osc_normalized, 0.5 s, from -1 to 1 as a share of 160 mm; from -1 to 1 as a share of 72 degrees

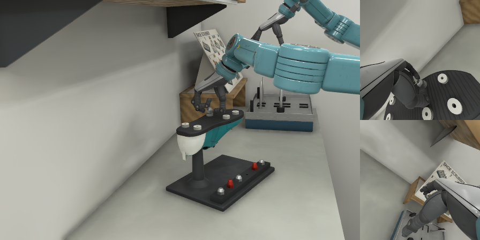R 532 -195 353, 0 0 -100, 100 0 0, 96, tips 15 -12 123, 21 106 124, 4 106 125. L 605 213 194, -1 0 -100, -100 -8 1, 15, tips 17 -25 106, 17 -68 107, 7 -43 72. Base. Camera 197 1125 470, 47 -84 -28, -88 -48 -5

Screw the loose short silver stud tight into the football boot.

[0.000, 0.000, 0.000, 0.000, 0.000, 0.000, -1.00, 0.000, 0.000, 0.000, 0.000, 0.000, 0.000, 0.000, 0.000, 0.000, -0.012, -0.003, -0.002, 0.004, -0.007, 0.758, 0.78, 0.001, -0.005, 0.001, 0.001, 0.019, -0.005, 0.000, 0.001, 0.006, 0.000, 0.000, 0.000]
